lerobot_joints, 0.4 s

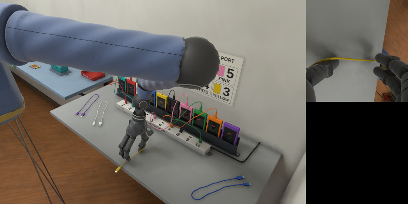R joints 84 52 -121 115 -67 -8 -34, 499 -337 884, -24 -3 -97, -97 -10 24, 73, tips 0 -48 177, 15 47 178, -15 47 178. Torso joints 913. Base. Camera 39 -950 1661, 58 61 -54, 73 -69 1
{"j1.pos": 83.6, "j2.pos": 51.6, "j3.pos": -121.4, "j4.pos": 115.5, "j5.pos": -66.6, "j6.pos": -7.7, "j7.pos": -34.2, "grip.pos": 48, "thumb_x.pos": 0.0, "thumb_y.pos": -48.5, "thumb_z.pos": 176.7, "index_x.pos": 15.2, "index_y.pos": 46.9, "index_z.pos": 178.3, "middle_x.pos": -15.2, "middle_y.pos": 46.7, "middle_z.pos": 178.2, "t1.pos": 913.5, "forward.pos": 0.0, "left.pos": 0.0, "turn_left.pos": 0.0}

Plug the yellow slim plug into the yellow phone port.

{"j1.pos": 84.3, "j2.pos": 53.0, "j3.pos": -121.2, "j4.pos": 111.8, "j5.pos": -67.1, "j6.pos": -5.7, "j7.pos": -38.6, "grip.pos": 49, "thumb_x.pos": 0.0, "thumb_y.pos": -50.9, "thumb_z.pos": 177.5, "index_x.pos": 15.2, "index_y.pos": 46.8, "index_z.pos": 178.3, "middle_x.pos": -15.2, "middle_y.pos": 46.6, "middle_z.pos": 178.3, "t1.pos": 913.5, "forward.pos": 0.0, "left.pos": 0.0, "turn_left.pos": 0.0}
